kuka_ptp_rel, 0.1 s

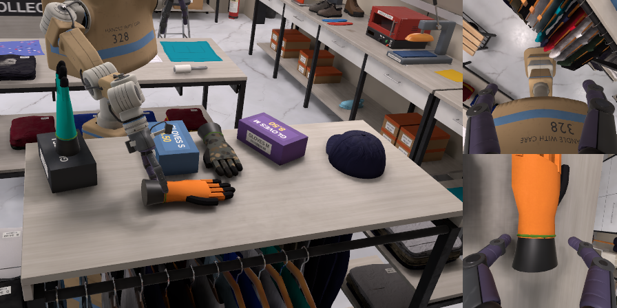R joints 63 18 26 49 26 -82 -20, 600 -568 48, 51 -8 -86, 66 -61 45, 88, tips 0 -53 146, 0 52 147. L joints 156 -12 -111 79 -62 70 -82, 285 -6 277, 0 0 -100, 0 -100 0, 126, tips 0 75 146, 0 -74 147. Torso joints 739. Camera 1145 -1428 747, -33 80 -50, 89 44 10

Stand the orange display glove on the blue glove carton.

R: PTP_REL {A1 0.38, A2 0.08, A3 0.40, A4 -1.36, A5 -0.57, A6 1.09, A7 0.27}
R: GRIP(88.4)
